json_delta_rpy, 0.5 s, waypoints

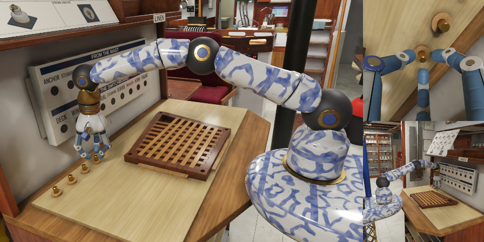R 695 154 50, 9 0 -100, 100 1 9, 27, tips 0 -21 146, 19 11 147, -19 10 147. Base. Camera 155 677 487, 37 -82 -43, -92 -40 -2

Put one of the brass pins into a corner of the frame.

{"arm": {"position": {"x": -0.1, "y": 0.3, "z": -8.7}, "grip": 0.16, "thumb": {"thumb_x": 0.0, "thumb_y": 2.0, "thumb_z": 1.0}, "index": {"index_x": -3.0, "index_y": -2.0, "index_z": 0.0}, "middle": {"middle_x": 3.0, "middle_y": -2.0, "middle_z": 0.0}}}
